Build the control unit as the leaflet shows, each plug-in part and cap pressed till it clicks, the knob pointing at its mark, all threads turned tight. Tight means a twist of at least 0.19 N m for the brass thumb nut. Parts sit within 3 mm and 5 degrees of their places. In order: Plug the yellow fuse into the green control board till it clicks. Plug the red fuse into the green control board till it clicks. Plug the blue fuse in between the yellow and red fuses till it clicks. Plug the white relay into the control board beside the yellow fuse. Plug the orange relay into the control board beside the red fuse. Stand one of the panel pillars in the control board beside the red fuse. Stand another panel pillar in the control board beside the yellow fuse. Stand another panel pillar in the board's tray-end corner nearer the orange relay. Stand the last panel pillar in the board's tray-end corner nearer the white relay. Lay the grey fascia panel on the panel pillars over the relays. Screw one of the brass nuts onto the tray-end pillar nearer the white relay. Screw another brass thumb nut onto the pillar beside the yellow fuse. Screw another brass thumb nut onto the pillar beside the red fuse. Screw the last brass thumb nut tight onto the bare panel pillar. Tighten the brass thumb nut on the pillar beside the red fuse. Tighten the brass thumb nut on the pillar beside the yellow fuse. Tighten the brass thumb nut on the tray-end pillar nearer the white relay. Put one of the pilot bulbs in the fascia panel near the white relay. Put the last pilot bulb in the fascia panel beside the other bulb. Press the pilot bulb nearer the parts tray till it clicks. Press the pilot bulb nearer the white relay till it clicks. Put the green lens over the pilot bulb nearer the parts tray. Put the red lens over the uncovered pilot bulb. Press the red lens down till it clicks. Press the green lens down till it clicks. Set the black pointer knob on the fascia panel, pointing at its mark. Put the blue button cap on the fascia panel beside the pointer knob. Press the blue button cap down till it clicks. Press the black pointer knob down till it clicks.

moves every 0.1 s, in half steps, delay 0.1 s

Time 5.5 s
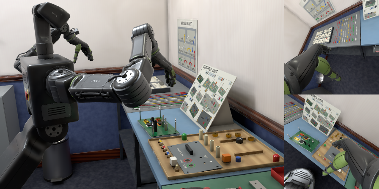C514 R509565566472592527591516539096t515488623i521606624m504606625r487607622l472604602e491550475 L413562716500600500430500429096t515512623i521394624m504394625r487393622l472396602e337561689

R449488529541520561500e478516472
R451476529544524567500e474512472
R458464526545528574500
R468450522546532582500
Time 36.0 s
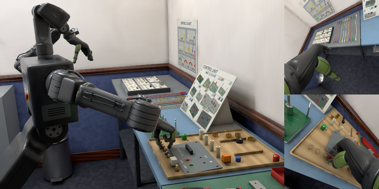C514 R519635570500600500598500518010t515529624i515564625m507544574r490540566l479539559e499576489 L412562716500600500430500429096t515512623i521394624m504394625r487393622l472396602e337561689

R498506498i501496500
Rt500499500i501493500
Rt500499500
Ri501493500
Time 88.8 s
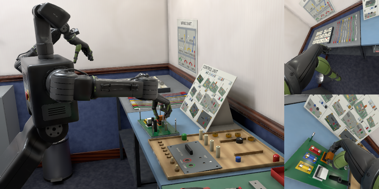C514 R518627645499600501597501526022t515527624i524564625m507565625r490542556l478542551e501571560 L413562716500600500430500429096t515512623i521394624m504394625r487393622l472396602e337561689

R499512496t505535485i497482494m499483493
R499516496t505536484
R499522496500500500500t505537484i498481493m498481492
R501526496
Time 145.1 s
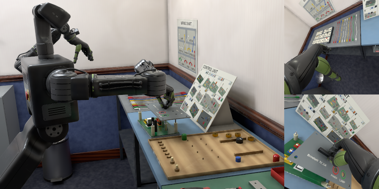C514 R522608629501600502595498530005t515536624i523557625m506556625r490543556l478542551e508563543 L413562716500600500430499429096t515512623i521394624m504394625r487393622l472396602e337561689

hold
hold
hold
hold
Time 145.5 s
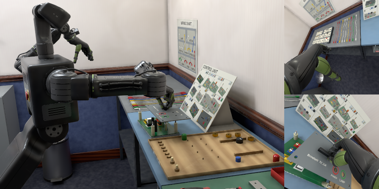C514 R522609629501600502595498530005t515536624i523557625m506556625r490543556l478542551e508563543 L413562716500600500430500429096t515512623i521394624m504394625r487393622l472396602e337561689

Rt505545472m499476485
hold
hold
R493496505
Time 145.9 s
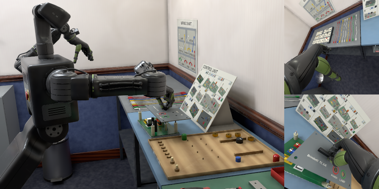C514 R522609629501600502595498530005t515536624i523557625m506556625r490543556l478542551e508563543 L413562716500600500430500429096t515512623i521394624m504394625r487393622l472396602e337561689

R488498514
R478498527498500498500
R471500534
R466500539498500498500e484494550
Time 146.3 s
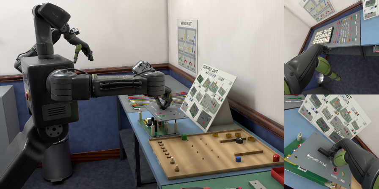C514 R519609633502600501595498530005t515536624i523557625m506556625r490543556l478542551e507564547 L413562716500600500430500429096t515512623i521394624m504394625r487393622l472396602e337561689

R468502540498500498500e482494550
R470502538498500498500
R473508530498500498500
R483512518
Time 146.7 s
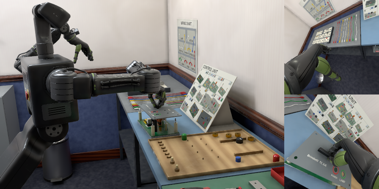C514 R512611642503600500595497530005t515536624i523557625m506556625r490543556l478542551e504563557 L413562716500600500430500429096t515512623i521394624m504394625r487393622l472396602e337561689

R493514505
R498508500
hold
hold
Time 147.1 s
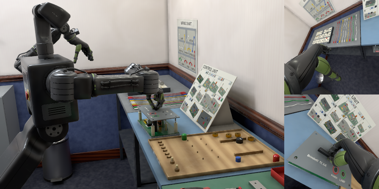C514 R511614644504600500595497530005t515536624i523557625m506556625r490543556l478542551e502565560 L413562716500600500430500429096t515512623i521394624m504394625r487393622l472396602e337561689

hold
R496496497500502498500
R497498495
R497500495
R499502496498502500500
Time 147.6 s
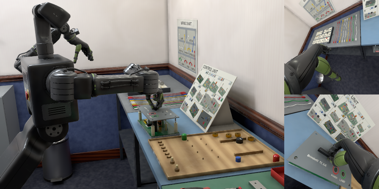C514 R511614644504600500596496529005t515536624i523557625m506556625r490543556l478542551e502565560 L413562716500600500430500429096t515512623i521394624m504394625r487393622l472396602e337561689

R500504498
R498506498
R499506496
R501506496
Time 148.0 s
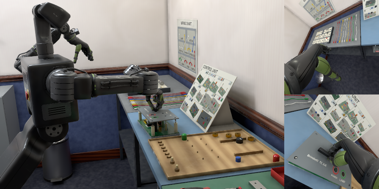C514 R510615644504600499596496528005t515536624i523557625m506556625r490543556l478542551e502566561 L413562716500600500430500429096t515512623i521394624m504394625r487393622l472396602e337561689

hold
hold
R498496498
Rt505544473i496476488m498475484
hold
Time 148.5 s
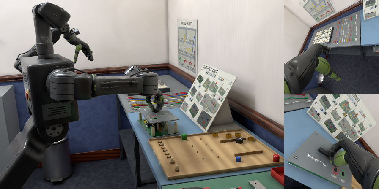C514 R511616643504600499596496528005t515536624i523557625m506556625r490543556l478542551e502567561 L413562716500600500430500429096t515512623i521394624m504394625r487393622l472396602e337561689

R498500498
R498506498
R498510498
R498512498
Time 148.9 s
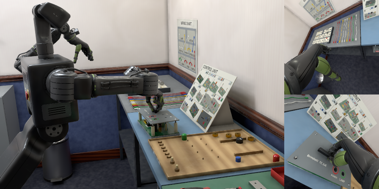C514 R511617644504600499596496528005t515536624i523556625m507556625r490543556l478542551e501567561 L413562716500600500430500429096t515512623i521394624m504394625r487393622l472396602e337561689

R500512498
R500510498t503535482i497482491m498481488
R499504496t501513496i499494498m499493497
Rt500499500i499501500m500501500
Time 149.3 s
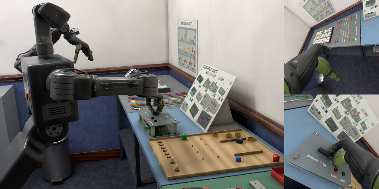C514 R511620644504600499596496528005t515536624i524556625m507556625r490543556l478542551e501569561 L413562716500600500430500429096t515512623i521394624m504394625r487393622l472396602e337561689

R498500498t499497500i498503500m500503500
Rt499495500i500505500m500505500
Rt500488500i500513500m500513500r500498504l500498504
Ri500511500m500511500r500499503l500499503
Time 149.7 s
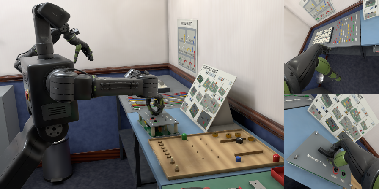C514 R511621644504600499596496528012t515533624i524560625m507560625r490543556l478542551e501569561 L413562716500600500430500429096t515512623i521394624m504394625r487393622l472396602e337561689

Rt500494500i500506500m500507500r500498507l501498506
Rt500499500i500501500m500501500r500499504l501500503
Rt500501500l500500503
Rr500500502l500500502
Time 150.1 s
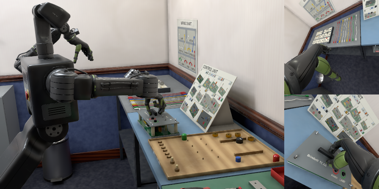C514 R511621643504600499596496528032t515523624i524570626m507570625r490540562l478540556e501569561 L413562716500600500430500429096t515512623i521394624m504394625r487393622l472396602e337561689

Rr500500502
Rr500500502
Rr500500502l501500501
Rr500500502
R498496498
R498486498l500499501
R501470496e502482502
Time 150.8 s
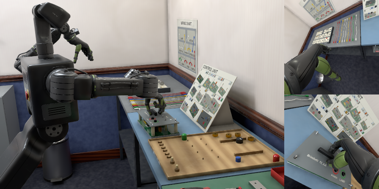C514 R511620643504600499596496528031t515524624i524570626m507570625r490540566l479540559e501569561 L413562716500600500430500429096t515512623i521394624m504394625r487393622l472396602e337561689

R511452492e507468491
R523442483502498500500t500497500i500503500m500503500
R550456467502496502500
R574480451500494502500
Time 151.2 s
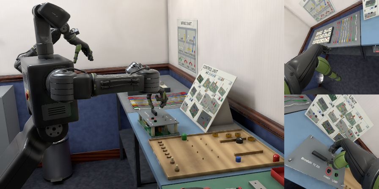C514 R514611641504600500596496529033t515523624i524571626m507571625r490540566l478539560e503564559 L413562716500600500430500429096t515512623i521394624m504394625r487393622l472396602e337561689

R588494442500494502500
R590498443500494502500e518496434
R590500443500494502500e515496440 Le502504500
R588498442502494502500e512496445
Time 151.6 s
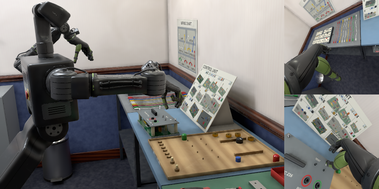C514 R533609630503600499594498534036t515521624i524572626m507572625r490540566l478539560e508563545 L413562716500600500430500429096t515512623i521394624m504394625r487393622l472396602e337560689

R586500440502494502500
R588494442502494502500
R588500442500494502500
R588500442500494502500
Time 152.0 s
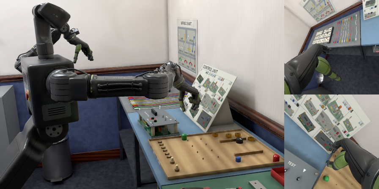C514 R552609617501600500593499538036t515521624i524573626m507572625r490540566l478539560e510563534 L413562716500600500430500429096t515512623i521394624m504394625r487393622l472396602e337561689

R583508446500494502500
R574518453502494500500
R556536462
R539548471500498500500e498516500
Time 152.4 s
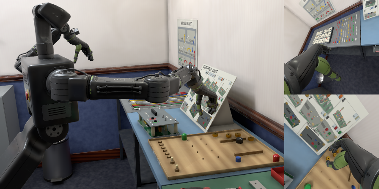C514 R570612607500600500591500542036t515521624i524573626m507572625r490540566l478539560e510564529 L413562716500600500430500429096t515512623i521394624m504394625r487393622l472396602e337561689

R523554483500498500500
R512552490
R503544494
R501528496
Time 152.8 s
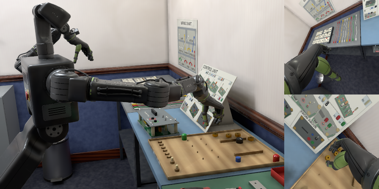C514 R574624604499600500590500543036t515521624i524573626m507572625r490540566l478539560e509569529 L413562716500600500430500429096t515512623i521394624m504394625r487393622l472396602e337561689

R498514498
hold
hold
hold
R507502491
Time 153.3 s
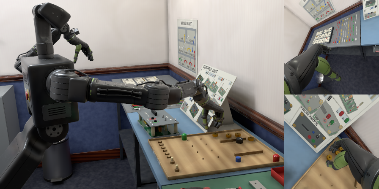C514 R574627604500600500590500543036t515521624i524573626m507572625r490540566l478539560e509571530 L413562716500600500430500429096t515512623i521394624m504394625r487393622l472396602e337561689

R516510486
R516520486
R509528491
R503528494
